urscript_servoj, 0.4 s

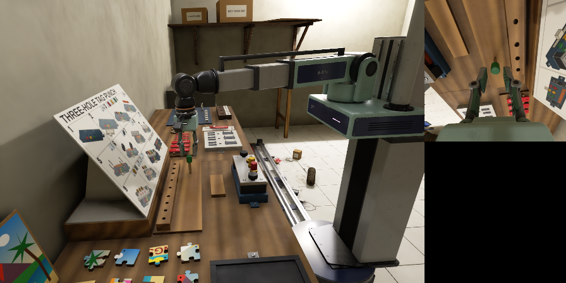R joints -17 89 112 112 0 -89 -63, 702 203 97, 0 0 -100, 99 -17 0, 32. Torso joints 687. Base. Camera 647 980 443, -3 -93 -37, -100 5 -3
servoj([-0.3006, 1.5531, 0.112, 0.112, 0.0028, -1.5529, -1.1007])
rq_move(170)
set_torso([0.687])
set_base([0.000, 0.000, 0.0000])

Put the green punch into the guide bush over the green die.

servoj([-0.3007, 1.5248, 0.112, 0.112, 0.0032, -1.5241, -1.1007])
